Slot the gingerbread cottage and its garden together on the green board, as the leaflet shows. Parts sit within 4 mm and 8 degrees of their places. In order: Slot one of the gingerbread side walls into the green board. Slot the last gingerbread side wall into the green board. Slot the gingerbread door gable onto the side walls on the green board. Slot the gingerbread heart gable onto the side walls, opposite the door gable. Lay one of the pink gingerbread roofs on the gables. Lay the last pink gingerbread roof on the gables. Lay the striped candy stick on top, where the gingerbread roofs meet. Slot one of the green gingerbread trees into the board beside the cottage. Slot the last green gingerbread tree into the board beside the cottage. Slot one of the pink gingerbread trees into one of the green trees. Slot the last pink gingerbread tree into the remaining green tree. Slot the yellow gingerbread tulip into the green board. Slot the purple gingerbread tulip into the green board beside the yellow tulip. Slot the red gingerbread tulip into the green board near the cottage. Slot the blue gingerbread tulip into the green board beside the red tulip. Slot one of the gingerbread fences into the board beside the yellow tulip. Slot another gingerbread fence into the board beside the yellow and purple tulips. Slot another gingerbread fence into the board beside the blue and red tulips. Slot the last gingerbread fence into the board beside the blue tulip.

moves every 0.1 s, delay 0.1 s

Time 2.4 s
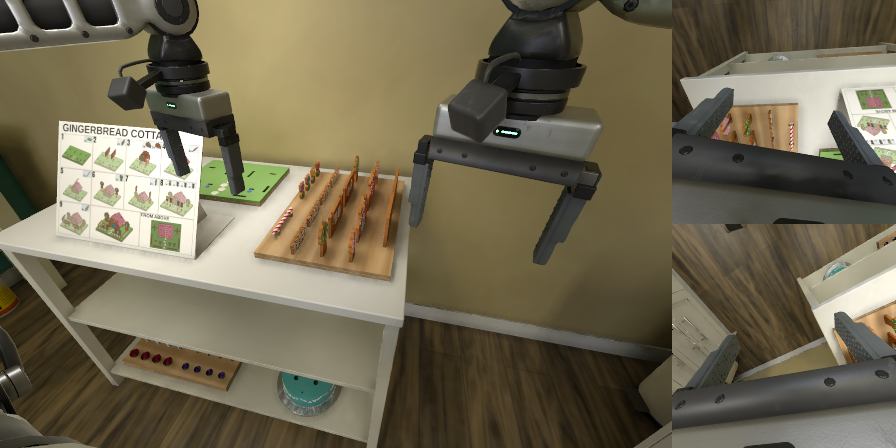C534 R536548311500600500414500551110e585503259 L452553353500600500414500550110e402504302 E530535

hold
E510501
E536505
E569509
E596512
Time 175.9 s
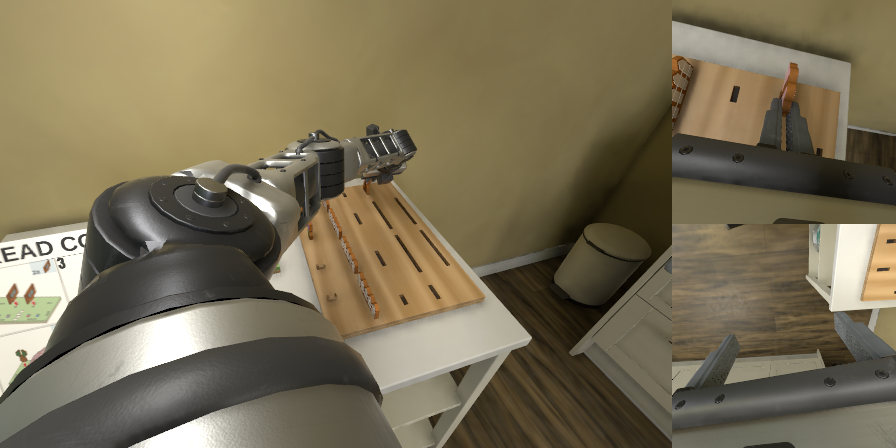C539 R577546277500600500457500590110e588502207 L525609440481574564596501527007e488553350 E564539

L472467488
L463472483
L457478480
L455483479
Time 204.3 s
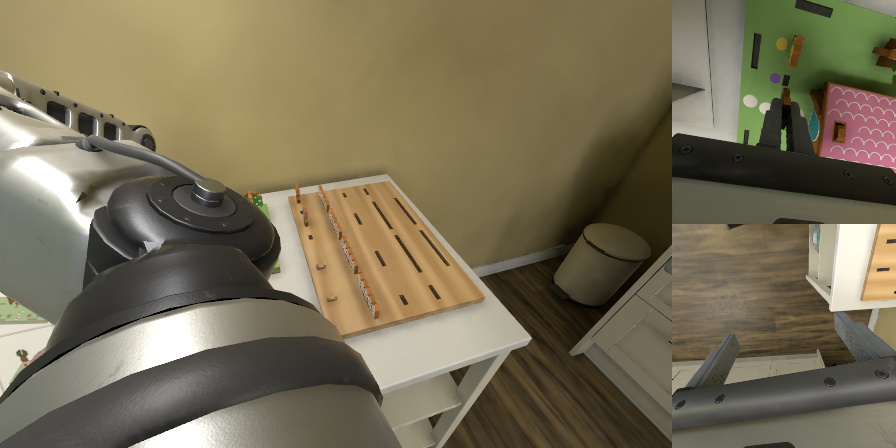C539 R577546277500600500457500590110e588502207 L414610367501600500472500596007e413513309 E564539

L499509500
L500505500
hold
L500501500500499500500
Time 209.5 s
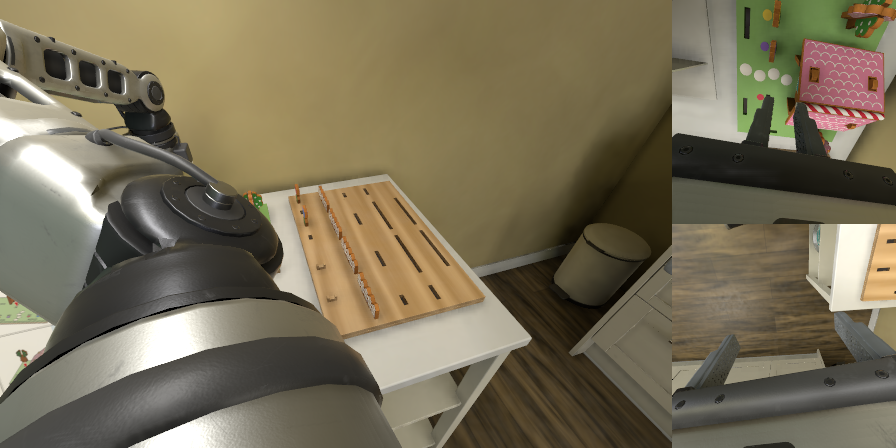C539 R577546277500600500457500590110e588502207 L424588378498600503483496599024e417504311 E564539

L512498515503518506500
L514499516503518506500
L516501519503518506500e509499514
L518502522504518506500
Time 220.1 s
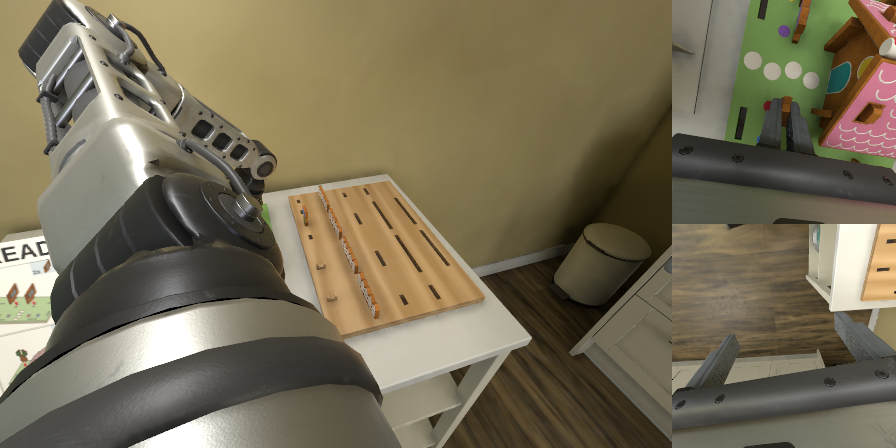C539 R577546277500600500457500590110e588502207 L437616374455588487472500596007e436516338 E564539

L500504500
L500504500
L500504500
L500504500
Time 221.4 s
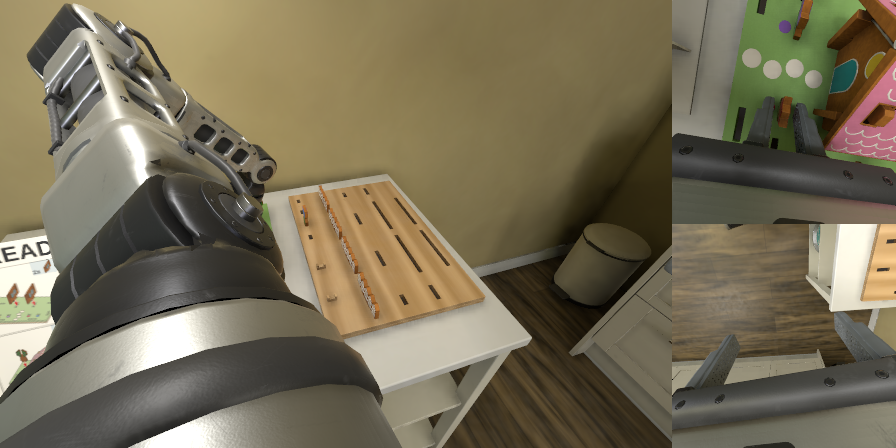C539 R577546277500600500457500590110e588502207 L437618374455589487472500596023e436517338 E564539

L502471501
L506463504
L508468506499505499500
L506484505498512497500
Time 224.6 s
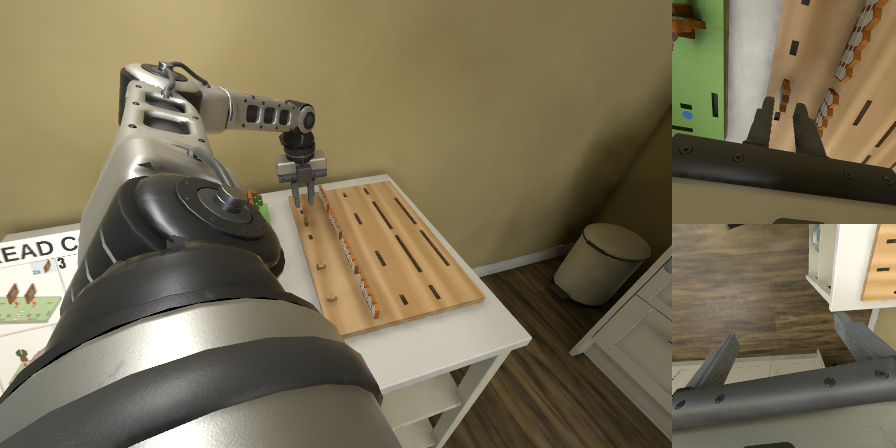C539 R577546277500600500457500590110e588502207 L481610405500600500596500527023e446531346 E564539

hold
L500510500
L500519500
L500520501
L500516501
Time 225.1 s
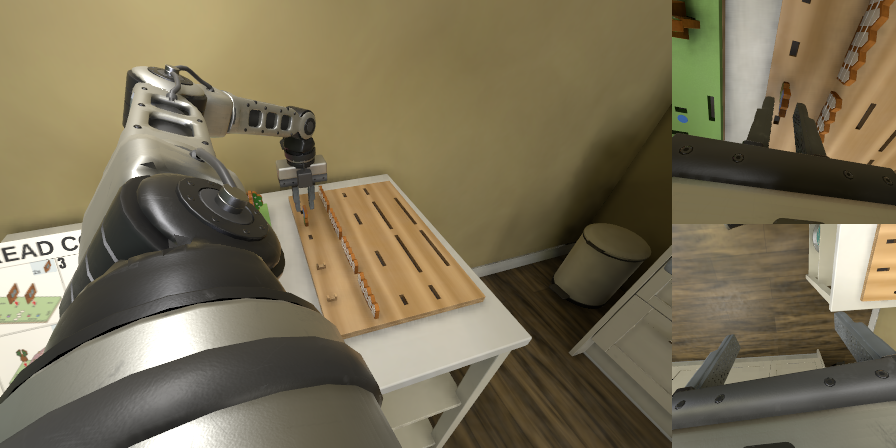C539 R577546277500600500457500590110e588502207 L481615405500600500596500527023e448533347 E564539

L500509500
hold
hold
L500499500500500500477
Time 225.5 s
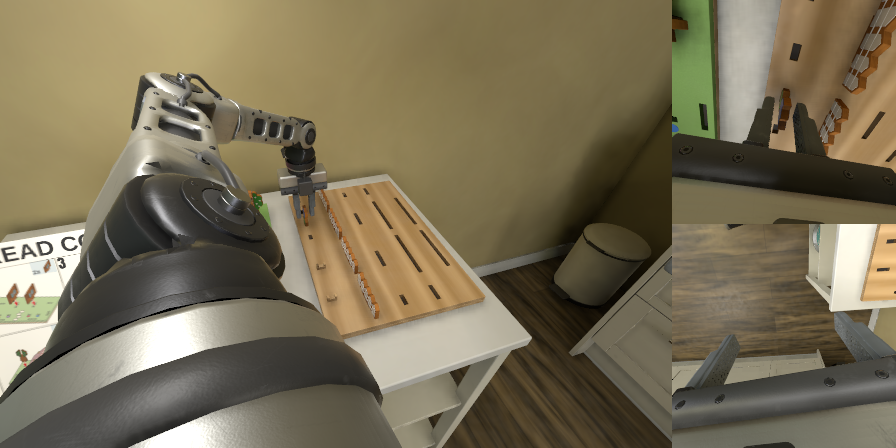C539 R577546277500600500457500590110e588502207 L481618405500600500596500527023e448534347 E564539

hold
hold
hold
hold
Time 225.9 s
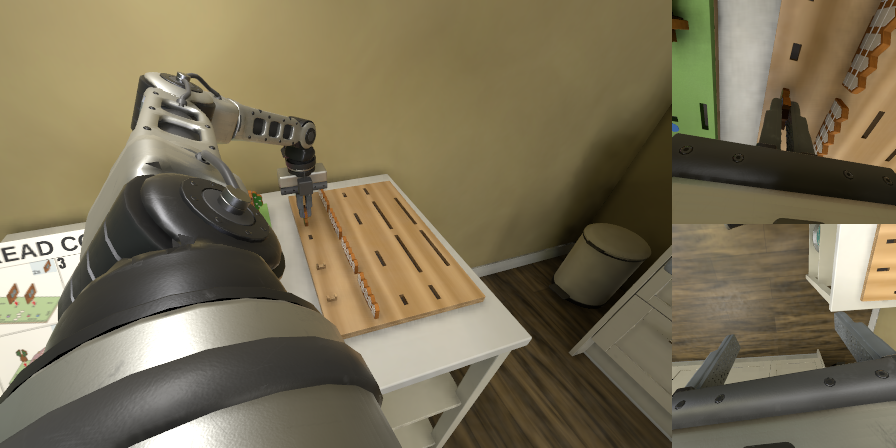C539 R577546277500600500457500590110e588502207 L481618405500600500596500527007e448534347 E564539

hold
L500491500
L500480499
L496467496
L493462494500499501500
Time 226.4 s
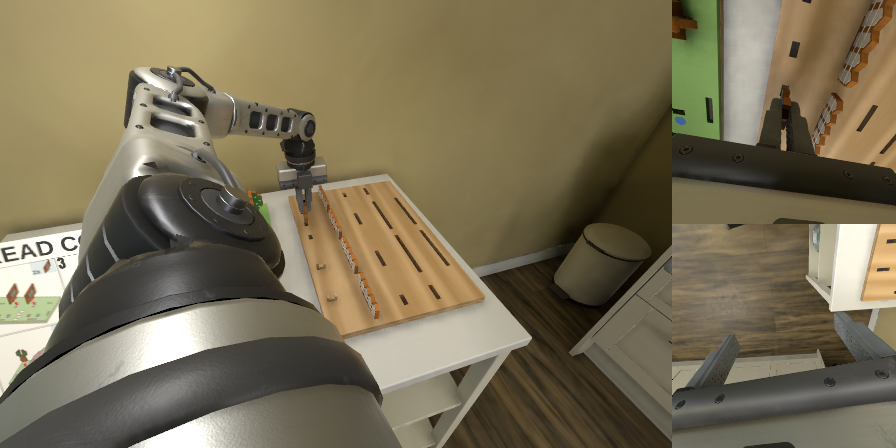C539 R577546277500600500457500590110e588502206 L480610404500600500596500528007e445530346 E564539

L494473495500493500500
L495489496500486500500
L496496497499482500500
L496498496499481500500
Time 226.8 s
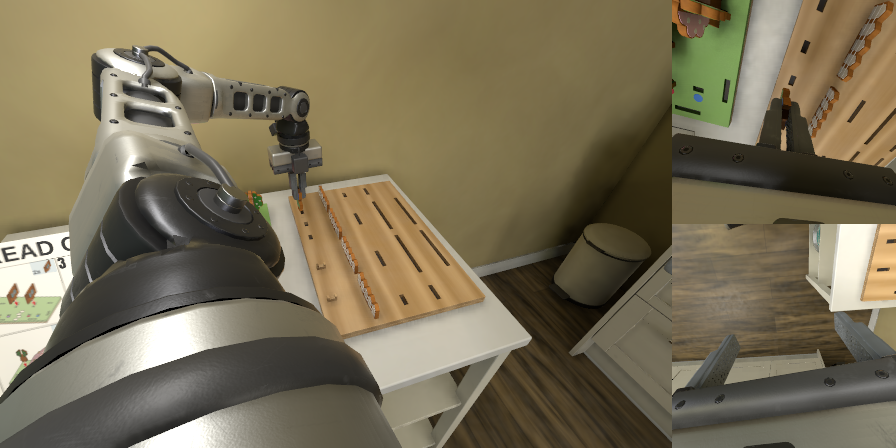C539 R577546277500600500457500590110e588502207 L478602402500600500590500544007e441526343 E564539

L494499495500481500500
L493499494500482500500
L493500494500482500500e493496495
L493500494500482500500e492497494
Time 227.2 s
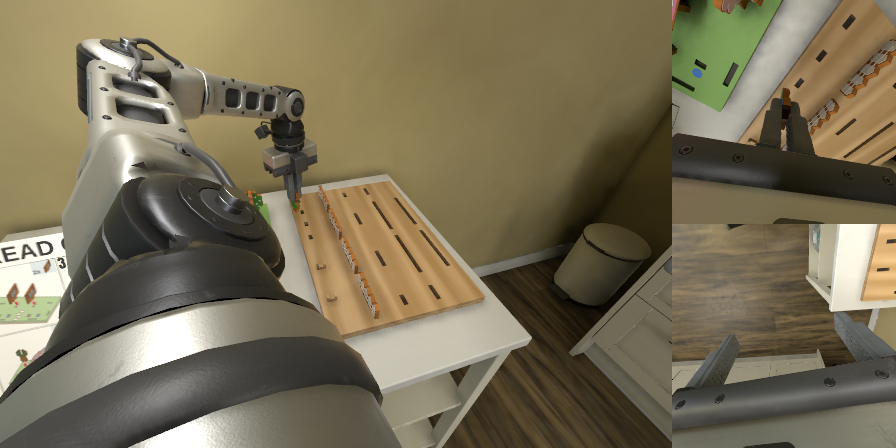C539 R577546277500600500457500590110e588502207 L475602400500600500573500568007e439524342 E564539

L492500493500482500500
L491500493500481500500
L492501493500481500500
L492501493500482500500
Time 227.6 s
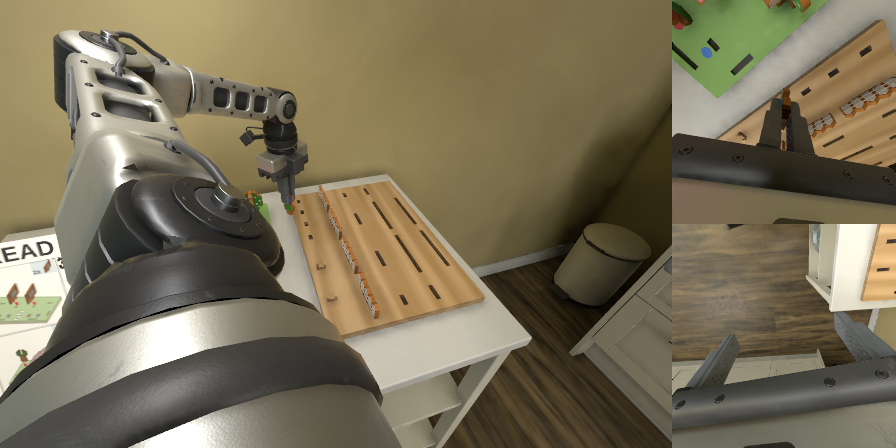C539 R577546277500600500457500590110e588502207 L472602397500600500551500586007e436521339 E564539

L493501493500482500500
L492500493500481500500
L492500493499482500500
L491500493499482500500
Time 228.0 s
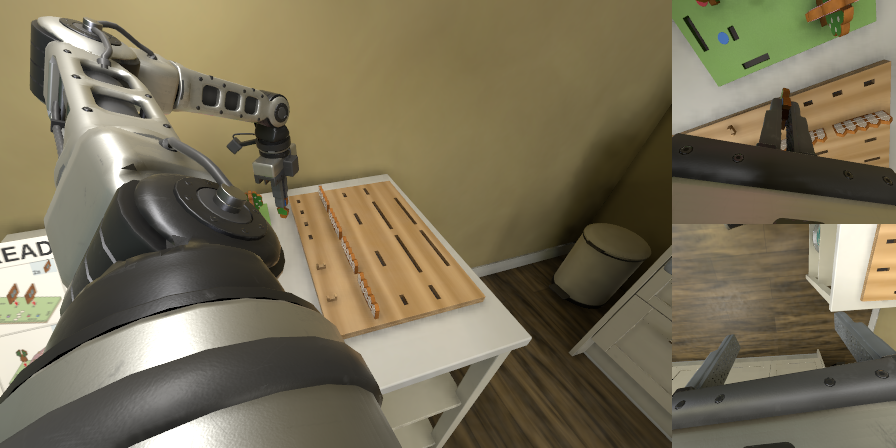C539 R577546277500600500457500590110e588502207 L468602394500600500525500597007e434519337 E564539

L491501492500482500500
L489501490500482500500
L481501483500482500500
L473501477500481500500
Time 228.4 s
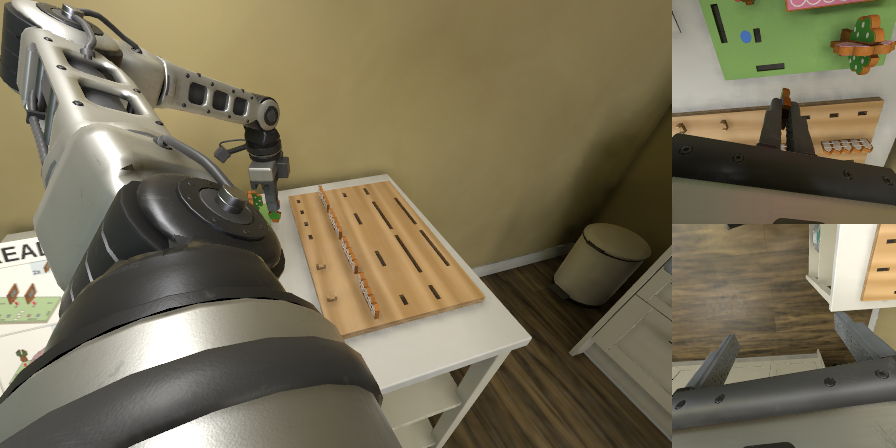C539 R577546277500600500457500590110e588502206 L462603388500600500497500600007e430514333 E564539

L471502475500482500500
L474505477500484500500
L481514484500489500500
L489522490499494500500
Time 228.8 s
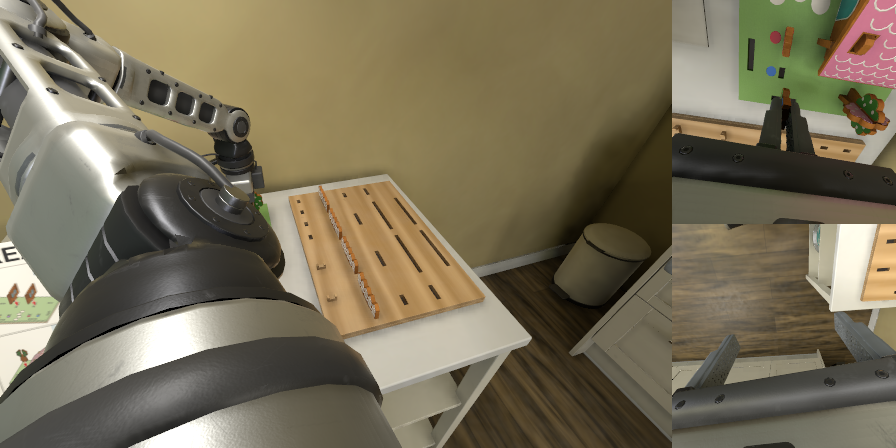C539 R577546277500600500457500590110e588502207 L451606379500600501474499596007e426509326 E564539

L495521495
L499516499500500500500
L500509500
L500505500
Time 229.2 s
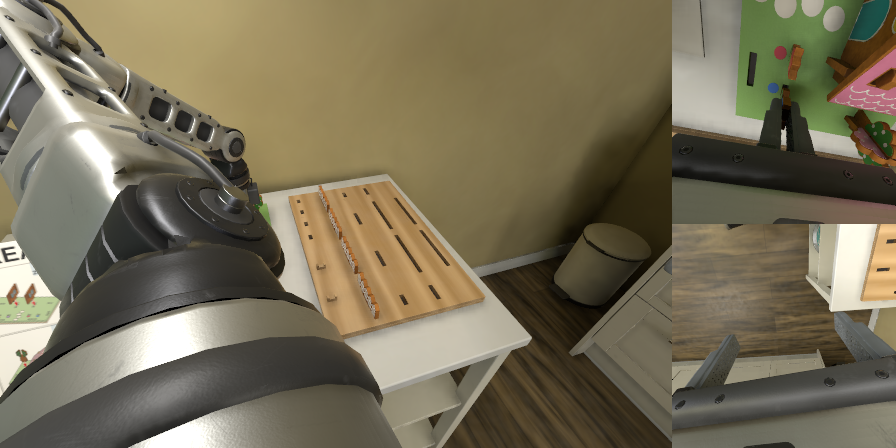C539 R577546277500600500457500590110e588502207 L450613378500600500472500596007e427511328 E564539

hold
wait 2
L500500500
L501501501
hold
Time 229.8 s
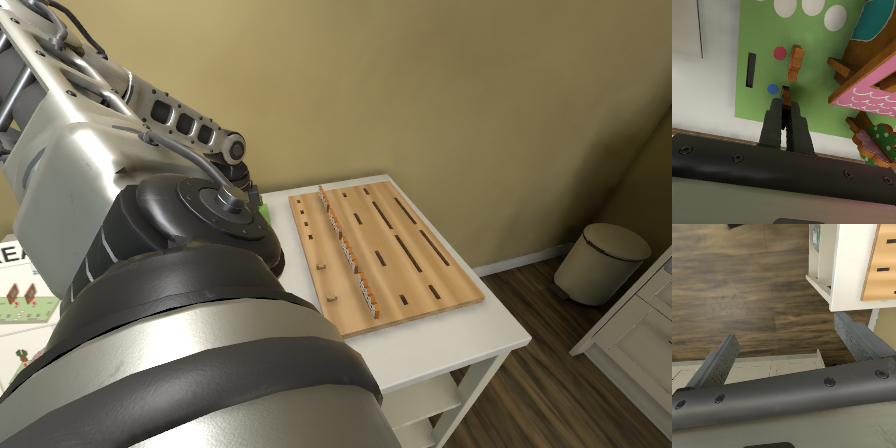C539 R577546277500600500457500590110e588502207 L450614378500600500472500596007e427512328 E564539

hold
L500501500
L500503500
L500504500
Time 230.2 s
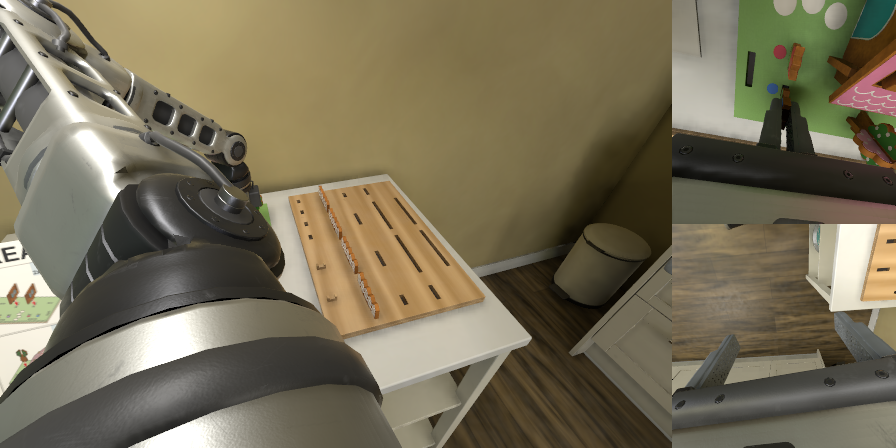C539 R577546277500600500457500590110e588502207 L450614378500600500472500596007e427512329 E564539

L500504500
L500504500
L501504500
L501505500
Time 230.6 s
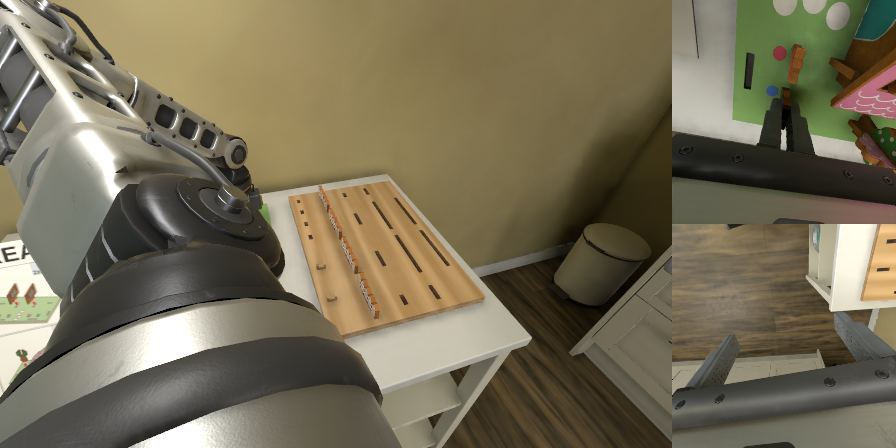C539 R577546277500600500457500590110e588502207 L450616378500600500472500596007e427513330 E564539

L501505500
L500503500
hold
hold
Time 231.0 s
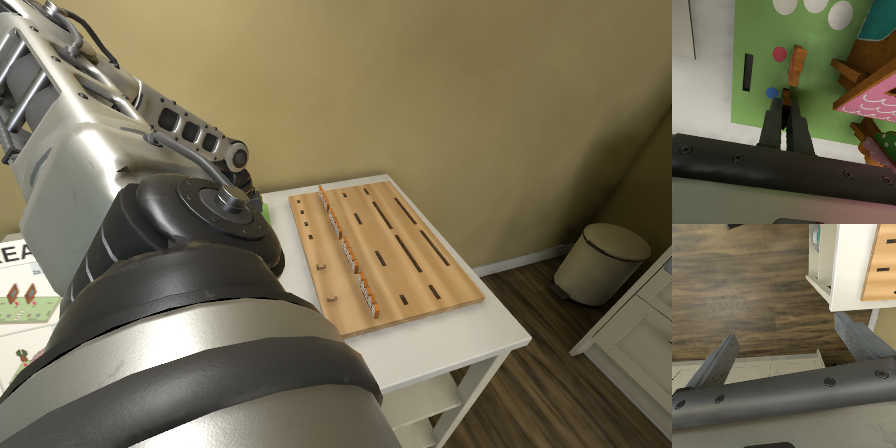C539 R577546277500600500457500590110e588502207 L450618378500600500472500596007e428513330 E564539

hold
L501500500500500500517
hold
L500500500
hold
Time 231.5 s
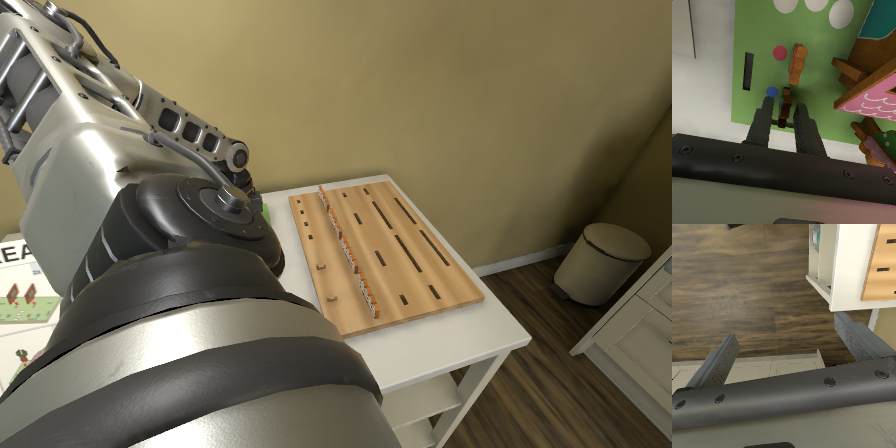C539 R577546277500600500457500590110e588502207 L450618378500600500472500596024e428513330 E564539

L499494500
L500484500
L505474497
L513467493
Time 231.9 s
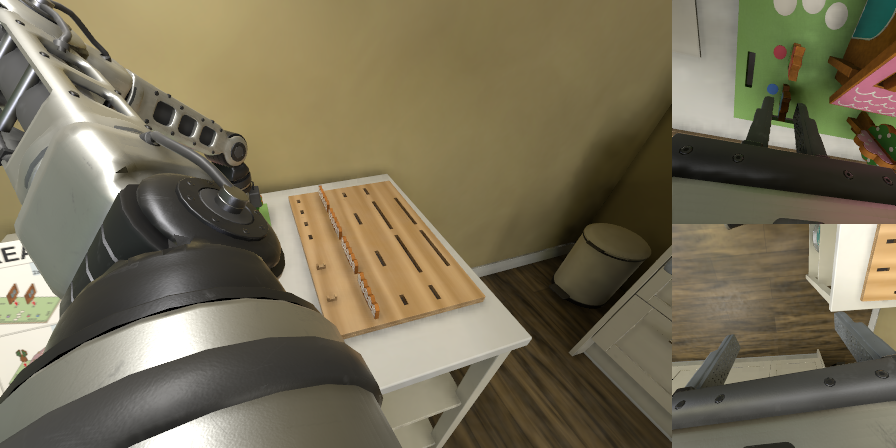C539 R577546277500600500457500590110e588502207 L451611377500600500472500596024e426510327 E564539

L518472491500504500500
L517484491500510500500
L516494492500514499500
L515498493500517499500
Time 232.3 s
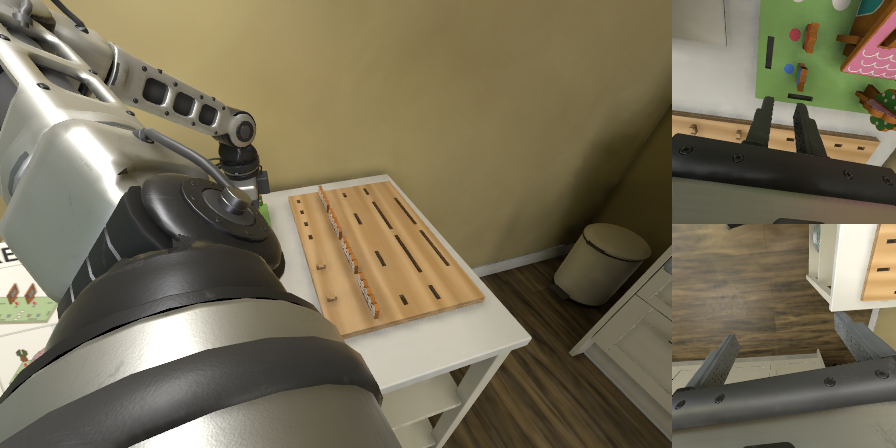C539 R577546277500600500457500590110e588502207 L458603374500600500485500599024e425506324 E564539

L517499492500518500500
L521499489500518500500
L524500488500518500500
L526500487500518500500
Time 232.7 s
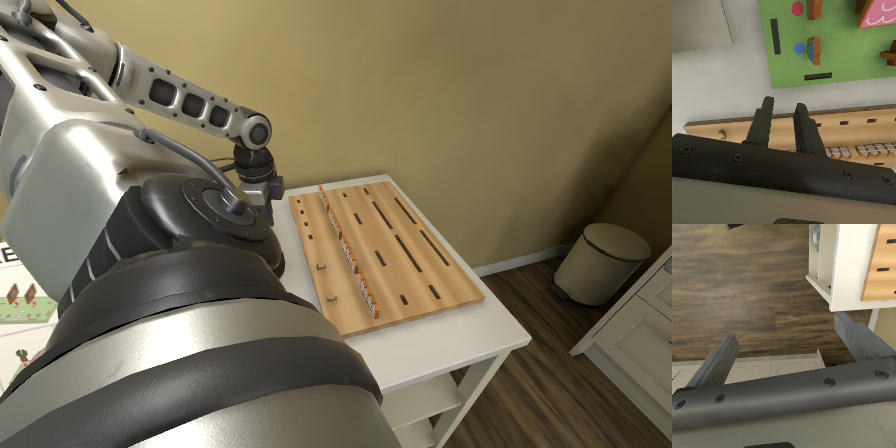C539 R577546277500600500457500590110e588502207 L467602369500600500512500599024e426507326 E564539

L527500486500518500500
L527500487500518500500
L526500487500518500500
L526500487500518500500
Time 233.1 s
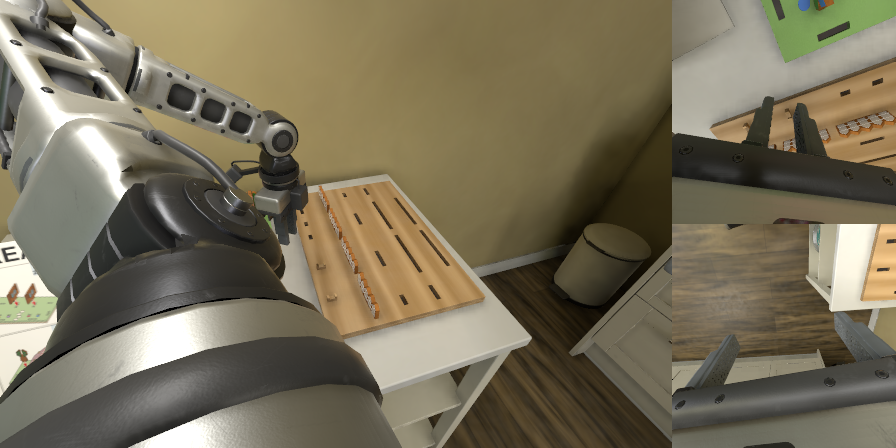C539 R577546277500600500457500590110e588502207 L479602363500600500539500592024e429508329 E564539

L527499486500518500500
L527499486500518500500
L526500487500518500500e506513511
L526500487500518500500
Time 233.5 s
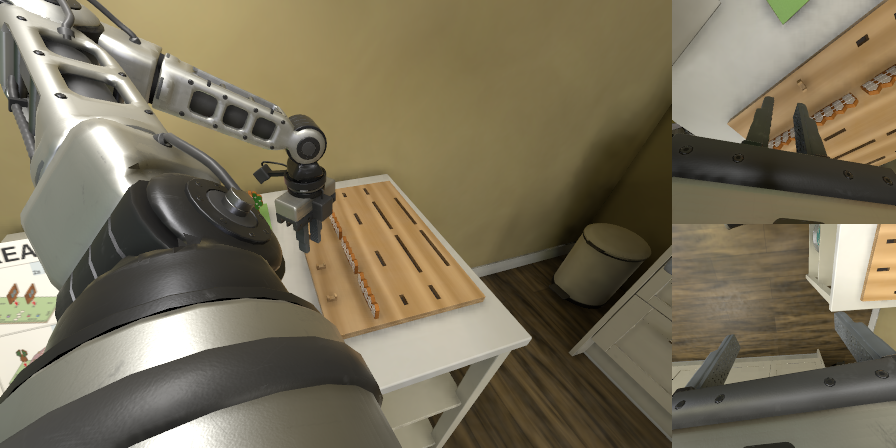C539 R577546277500600500457500590110e588502207 L491602357500600501563500577024e432513334 E564539

L525500488500518500500
L522501489499518500500
L519501490499518500500
L517501491500518500500
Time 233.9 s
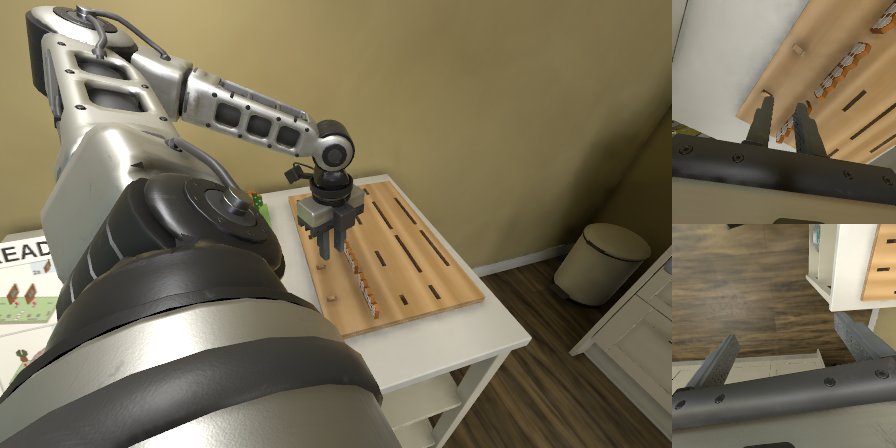C539 R577546277500600500457500590110e588502207 L501602352500600500582500557024e436518339 E564539

L515502492500518500500
L513503494500518499500
L515504493500515499500
L519507490500511500500
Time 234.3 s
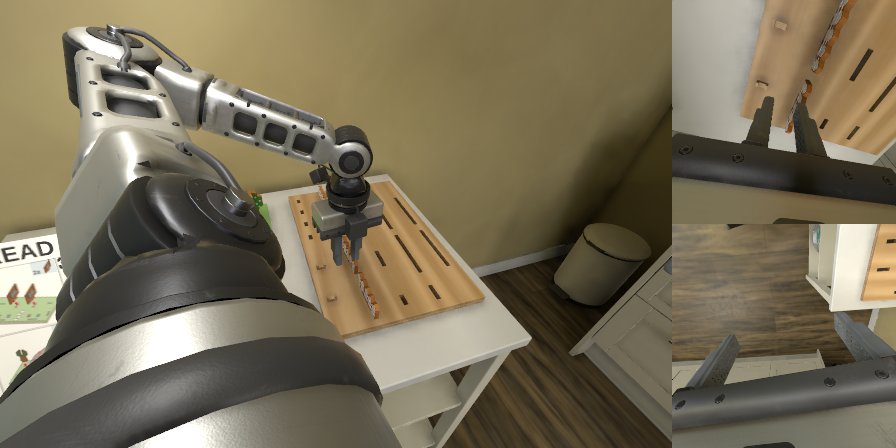C539 R577546277500600500457500590110e588502207 L507603349500600500594500534024e440523342 E564539

L521513489500507500500
L521520490500503500500
L516522492
L508518496
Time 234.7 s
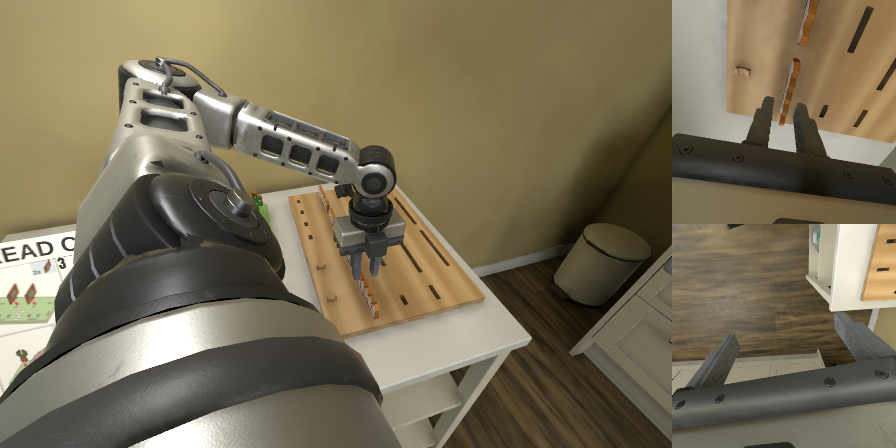C539 R577546277500600500457500590110e588502207 L516611344500600500596500527024e448532347 E564539

L503511498
L501505499
hold
hold
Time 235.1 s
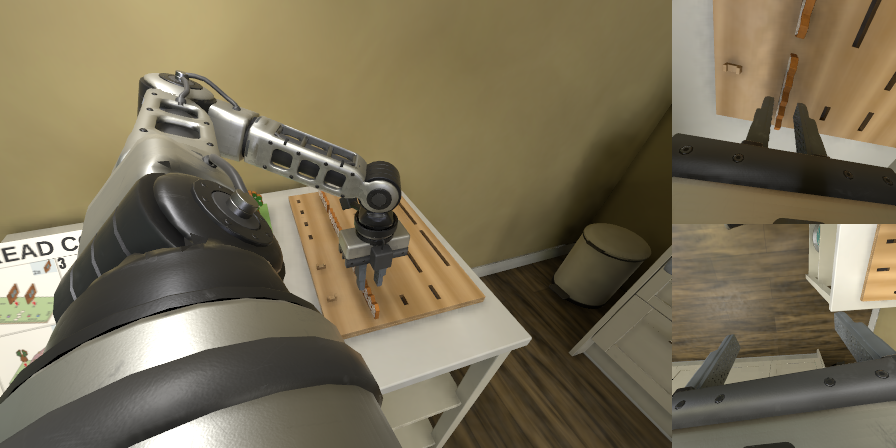C539 R577546277500600500457500590110e588502207 L517614344500600500596500527024e449534348 E564539

hold
L500510501
L500519501
L499520500
L500516500
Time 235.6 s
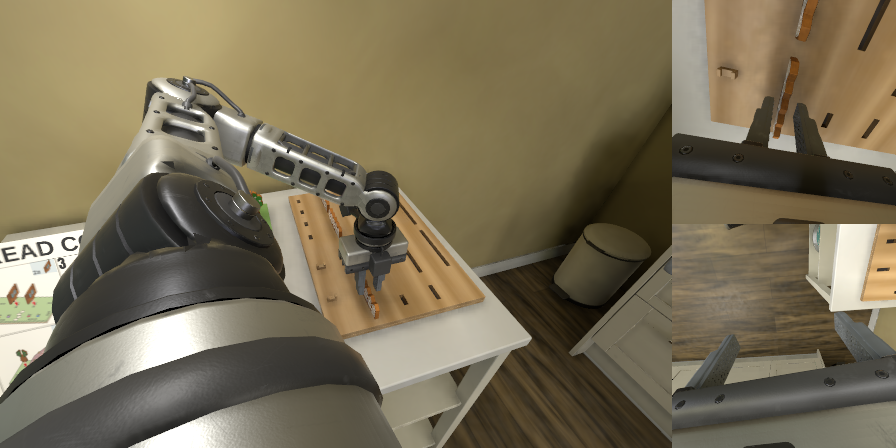C539 R577546277500600500457500590110e588502207 L516620344500600500596500528024e451536348 E564539

L500508500
hold
hold
L500500500500500500476
hold
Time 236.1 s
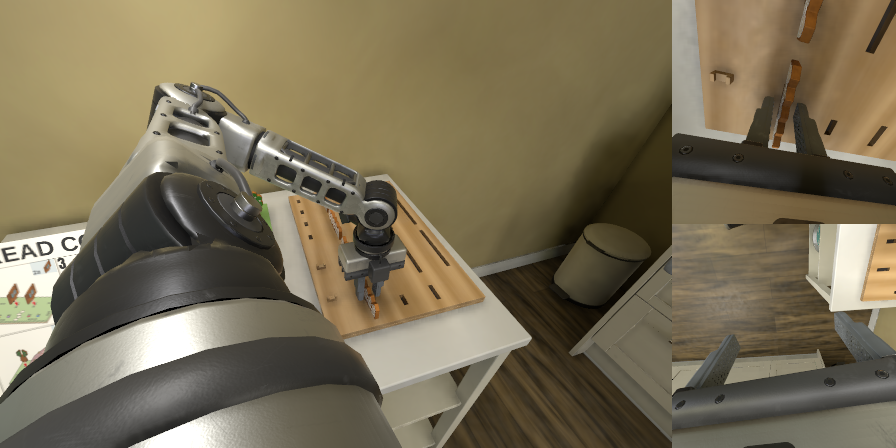C539 R577546277500600500457500590110e588502207 L517623344500600500596500528024e451537348 E564539

hold
hold
hold
hold
L500491500
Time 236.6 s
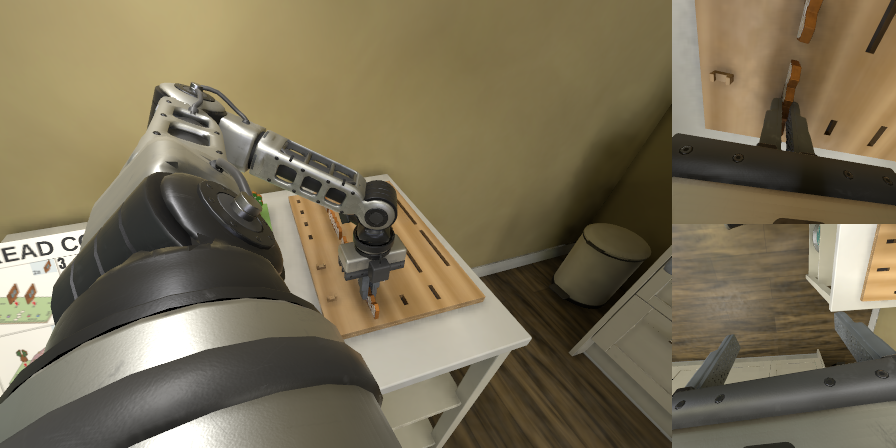C539 R577546277500600500457500590110e588502207 L517623344500600500596500528007e451537348 E564539

L499479500
L494467504
L487461508
L477464512500499500500
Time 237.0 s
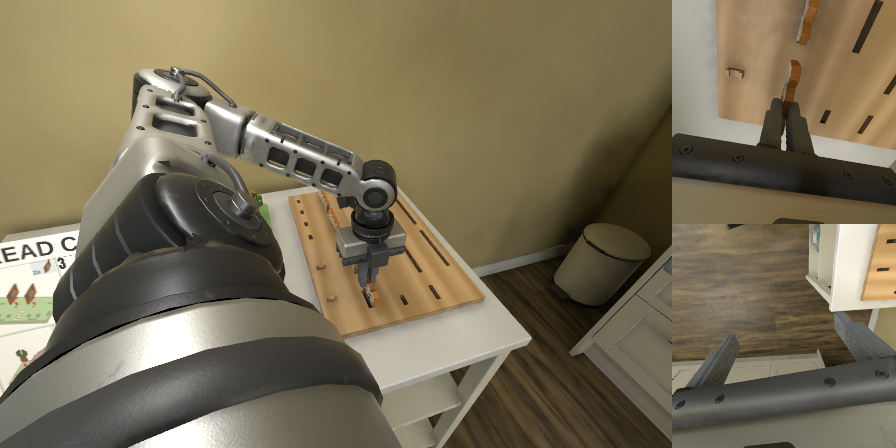C539 R577546277500600500457500590110e588502207 L514610346500600500596500528007e446529346 E564539

L471471515500496500500
L476481514500490500500e481480485
L483490510500484500500
L485495509500481500500
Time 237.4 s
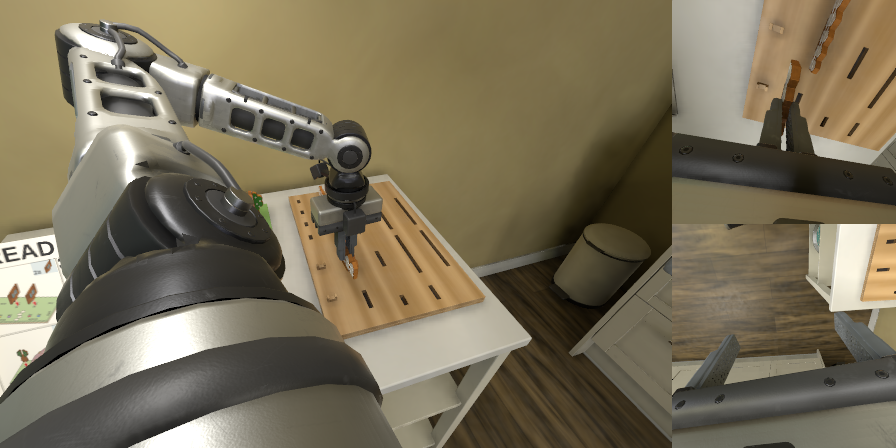C539 R576547277500600500457500590110e588502207 L503601352501600500591499541007e437519340 E564539

L484495509500481501500
L482495510500482501500
L479495511500482500500
L476495513500481500500
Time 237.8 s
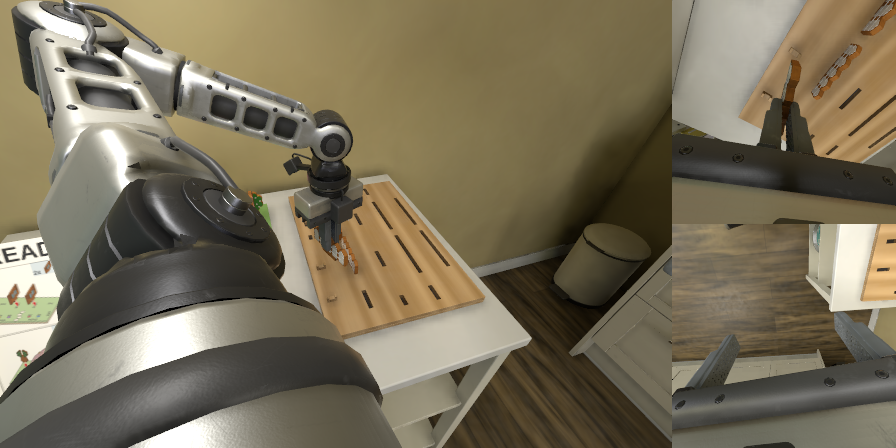C539 R577547277500600500457500590110e588502207 L495598356500600500576500565007e433514335 E564539

L473496515500481500500
L472496516500481500500
L471496516500481500500
L470496515500482500500
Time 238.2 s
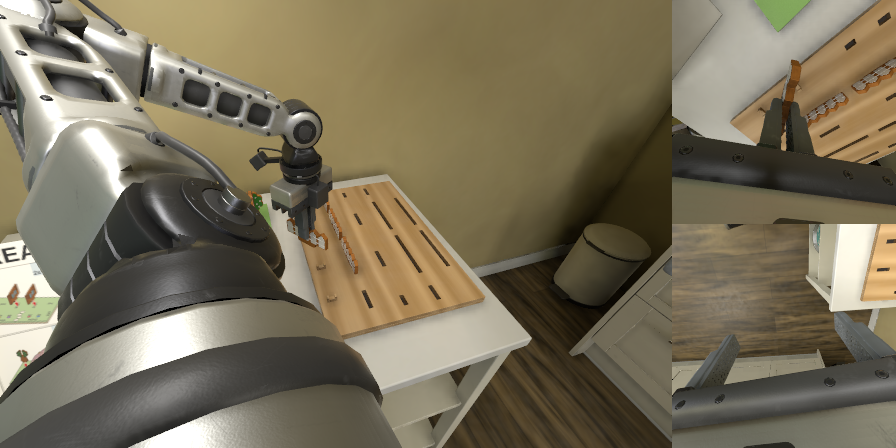C539 R577547277500600500457500590110e588502207 L483597363500600500554500584007e428509329 E564539

L470496514500482500500
L471496513500481500500
L472496513500481501500
L472496511500481501500
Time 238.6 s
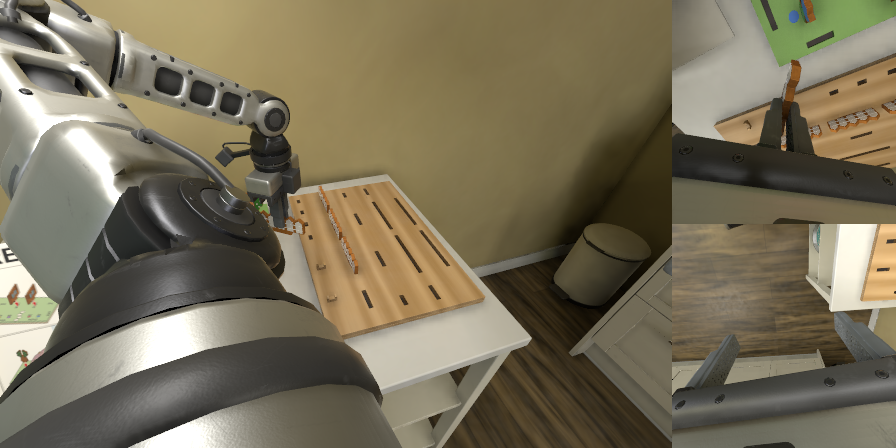C539 R577547277500600500457500590110e588502207 L470595369500600500527500596007e425506324 E564539

L471496510500481500500
L472496509500482500500
L472496508500482500500
L473496507500481500500
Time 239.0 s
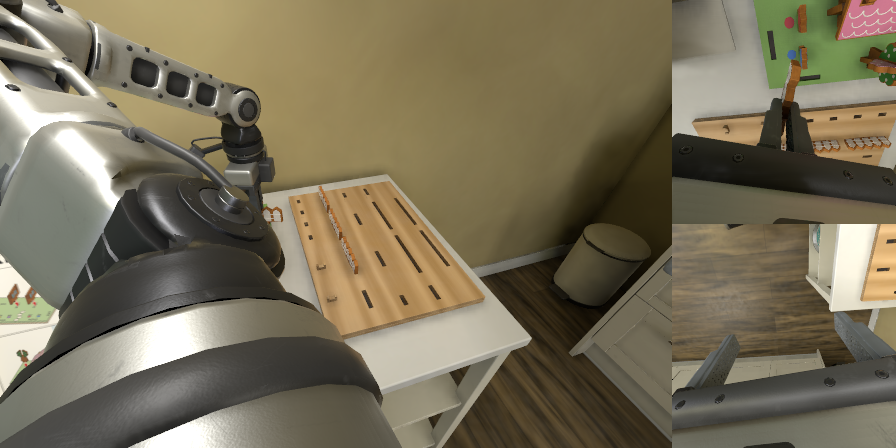C539 R577547277500600500457500590110e588502207 L458593373500600500499500600007e423504320 E564539

L473496507500481500500
L474496505500482501500
L474495504500482501500
L474496503500481500500
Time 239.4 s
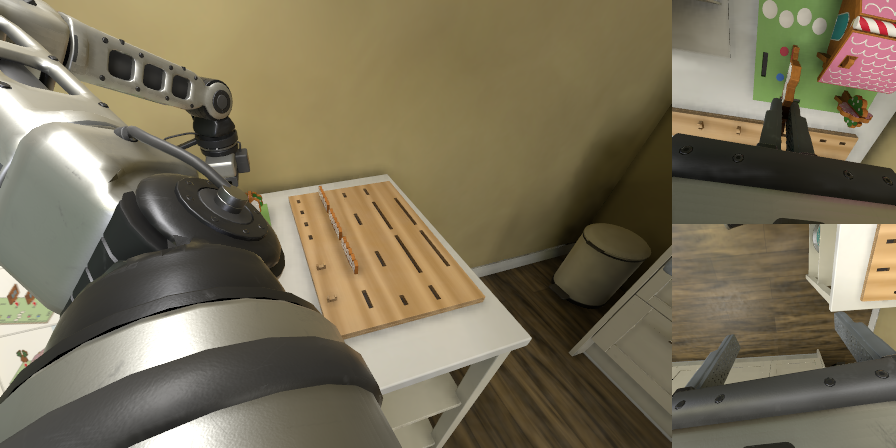C539 R577547277500600500457500590110e588502207 L446591375500600500470500596007e422502317 E564539

L474496503500481500500
L474496501500481500500
L475496500500482500500
L475496499500482500500
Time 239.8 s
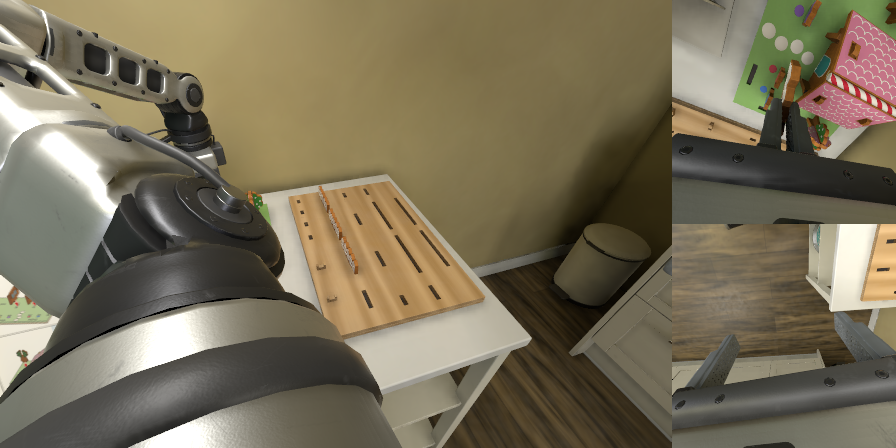C539 R577547277500600500457500590110e588502207 L435590376500600500444500583007e420501314 E564539

L476496499500481500500
L476496498500481500500
L476496497500481500500
L476496495500481500500
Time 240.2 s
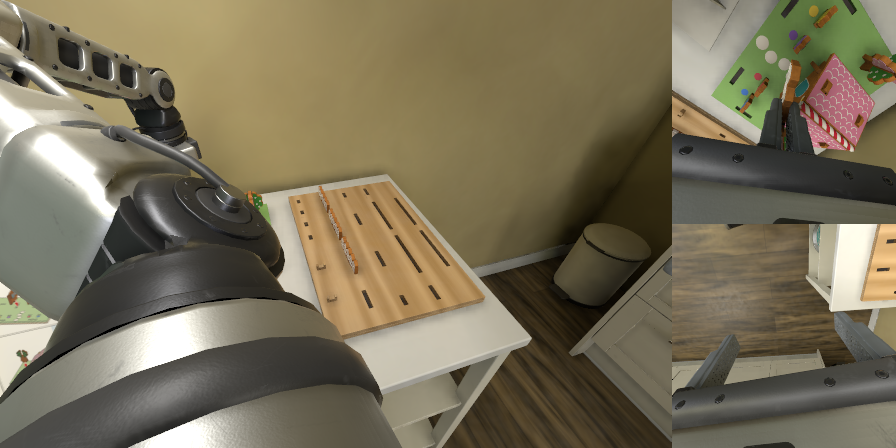C539 R577547277500600500457500590110e588502207 L424588375500600500423500563007e419500311 E564539

L477496494500482500500
L477495494500482501500
L477496493500481501500
L478496492500481500500
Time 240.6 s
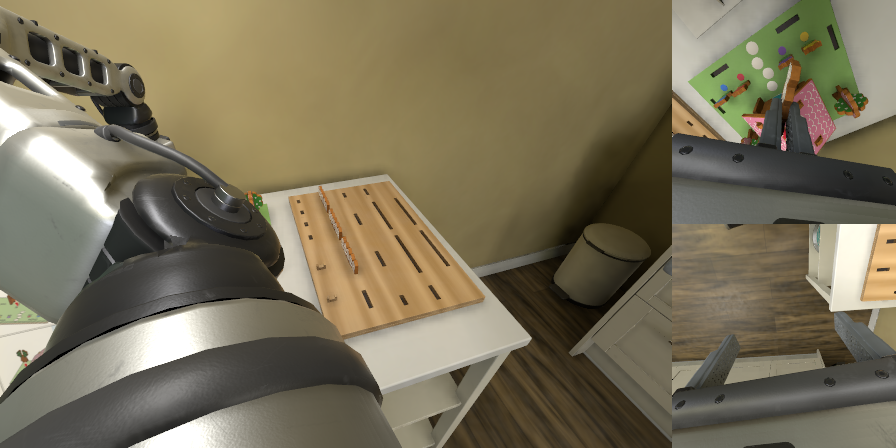C539 R577547277500600500457500590110e588502207 L413586372500600500408500539007e418499308 E564539

L479497492500482500500
L480498493500482500500
L482500493500481500500
L484501493500481500500
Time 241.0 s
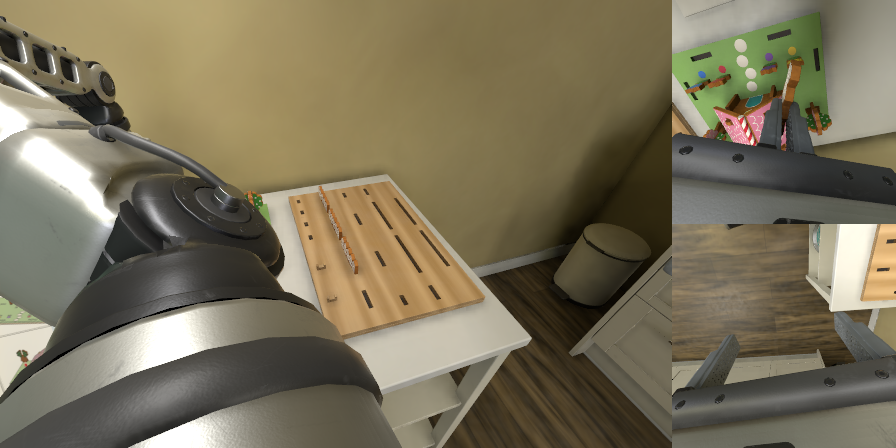C539 R577547277500600500457500590110e588502207 L405585369500600500401500511007e417499305 E564539

L486502494500481500500
L488504495500482500500
L489506495500482500500
L488509495500485500500
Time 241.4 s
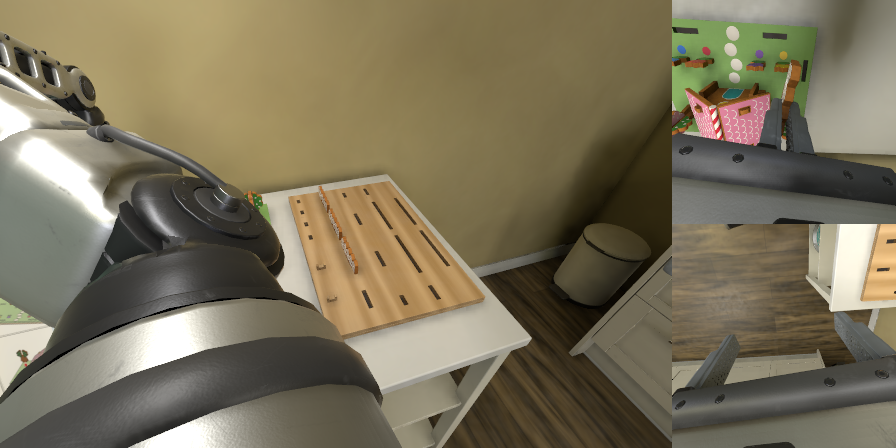C539 R577547277500600500457500590110e588502207 L399587367500600500402500482007e417499305 E564539

L486513495500489500500
L485522494500494500500
L484531494e495517506
L488536495
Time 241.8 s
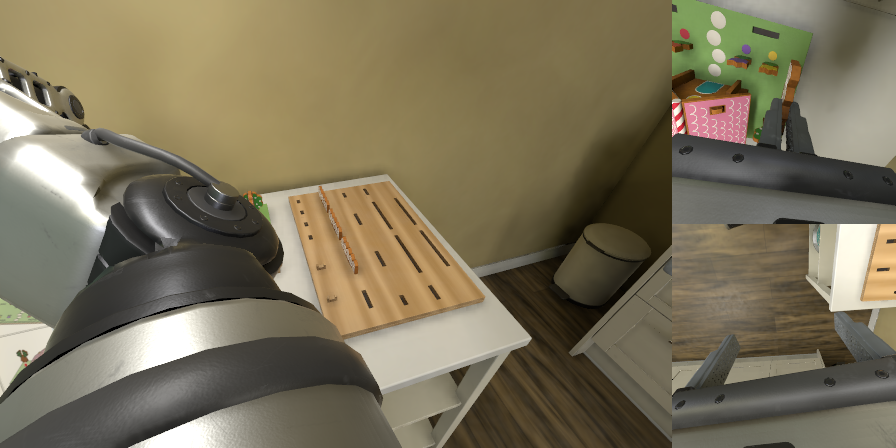C539 R577546277500600500457500590110e588502207 L392596364501600500404501472007e415505306 E564539

L493538497
L496537498
L498534499
L499526500
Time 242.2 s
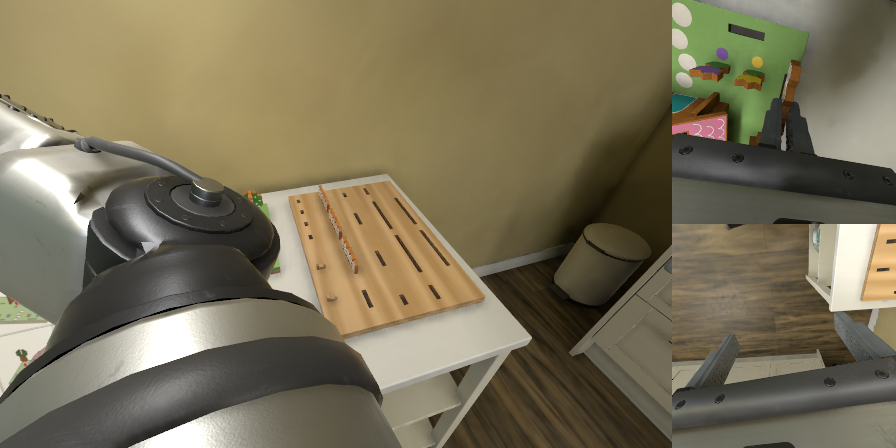C539 R577546277500600500457500590110e588502207 L390612363500600500404500472007e413515309 E564539

L500518500
L500510500
L501505500
hold
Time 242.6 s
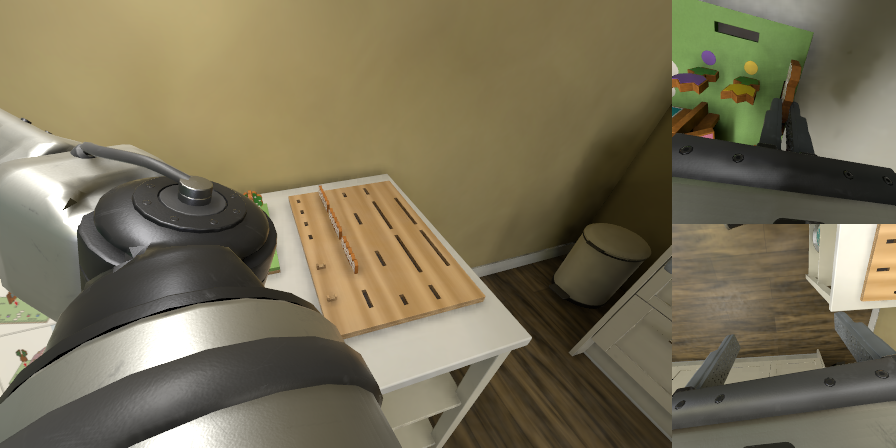C539 R577546277500600500457500590110e588502207 L390618363500600500404500472007e412518311 E564539

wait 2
L499500500
L499501501
hold
L500500501
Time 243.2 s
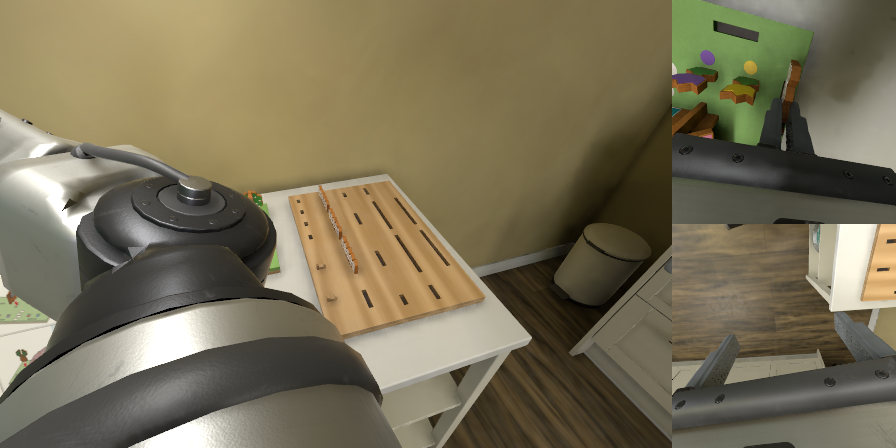C539 R577546277500600500457500590110e588502207 L390618363500600500404500472007e412519311 E564539

L499501500
L500503500
L500504500
L500504500
